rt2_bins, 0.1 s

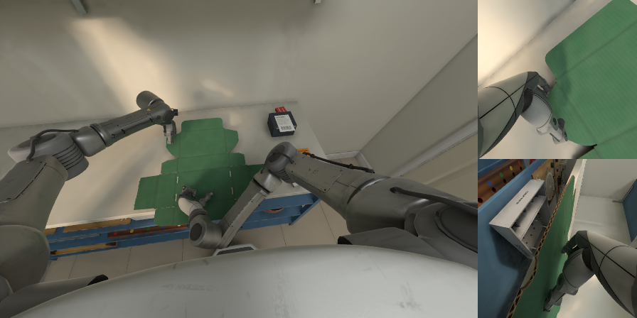R 425 127 805, 81 -29 -51, 34 94 1, 75, tips 9 -11 133, 11 111 134, 6 47 80, -11 43 71. L 706 238 828, -47 0 -88, -88 1 47, 28, tips 15 -20 122, 16 -82 123, 6 -47 81, -11 -44 72. Base. Head -8 56. Camera 123 -10 1479, 55 -8 -83, -14 -99 0

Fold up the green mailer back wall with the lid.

0 128 128 128 128 128 128 77 128 128 128 129 128 128 128 128 128 128 128 128 128 128 128 128 128 128 186 128 128 128 128 128 128 128 128 128 128 128 128 128 128 128 128 128
